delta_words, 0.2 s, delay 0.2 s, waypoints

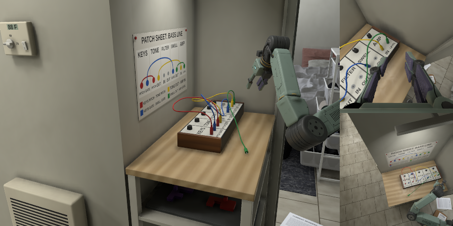R 372 303 1265, -12 77 63, 99 2 17, 41. Base. Camera 484, -1 32 95, 100 3 0

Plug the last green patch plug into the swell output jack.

R left 3 down 1 near 9 tipnear 2 cw 1 tipright 1 B500500500
